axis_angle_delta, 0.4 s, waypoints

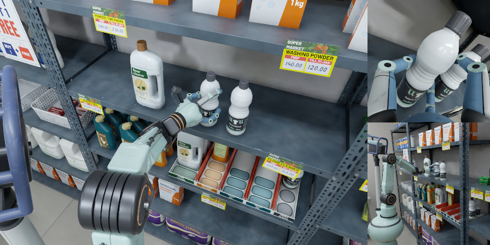R 578 12 500, 93 -35 3, -35 -93 3, 77, tips 0 -36 147, 40 32 147, -41 32 147. Base. Camera -122 -197 1071, 66 29 -69, 40 -91 0

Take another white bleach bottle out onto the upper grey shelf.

position: 0.0 0.0 -0.1; rotation: -0.90 -0.25 0.37 0.1; gripper: 12.1; thumb: 0.0 -3.2 -0.1; index: 1.6 0.9 0.0; middle: -1.6 0.9 0.0
base: 0.0 0.0 0.0
